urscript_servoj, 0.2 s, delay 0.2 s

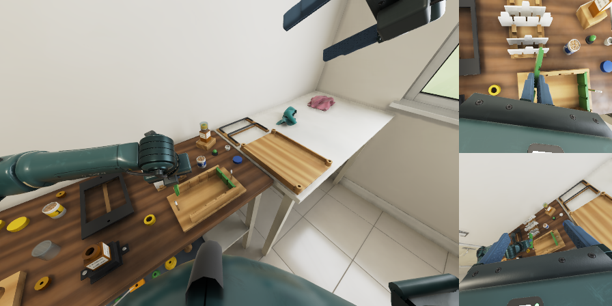R joints 93 57 -33 123 -87 89 60, 402 -177 479, 69 50 -52, 32 -86 -40, 110. L joints 82 38 -88 123 -127 95 98, 453 133 123, 49 13 -86, 25 -97 0, 8. Torso joints 364. Base. Camera 113 -9 500, 75 -8 -66, -11 -99 0
servoj([1.6216, 0.9874, -0.5796, 2.1421, -1.5260, 1.5515, 1.0552]) # right
rq_move(0) # right
servoj([1.4250, 0.6587, -1.5423, 2.1404, -2.2227, 1.6644, 1.7079]) # left
rq_move(237) # left
set_torso([0.364])
set_base([0.000, 0.000, 0.0000])

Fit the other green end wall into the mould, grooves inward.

servoj([1.6152, 0.9912, -0.5789, 2.1485, -1.5276, 1.5467, 1.0562]) # right
servoj([1.4593, 0.4739, -1.6350, 2.1533, -2.1449, 1.8363, 2.1553]) # left
rq_move(255) # left
set_torso([0.366])
